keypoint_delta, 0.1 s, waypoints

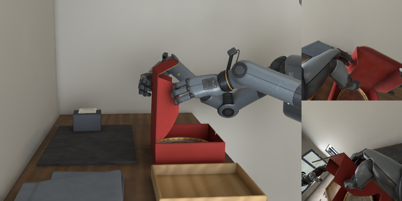R 27 215 1597, 43 22 -87, -89 -2 -45, 53, tips 16 12 123, 27 82 125, 6 81 125, -16 81 121. L 111 205 1370, -39 44 80, 90 0 44, 62, tips 17 -7 124, 27 -85 125, 6 -86 125, -16 -86 121. Base. Camera 454, 0 17 99, 100 0 0

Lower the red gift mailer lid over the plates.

R546512500482528498493504502t501500500i500499500m500500500r500500500 L524515486541510497523510519t500500500i500499500m500500500r500499500 B500500501
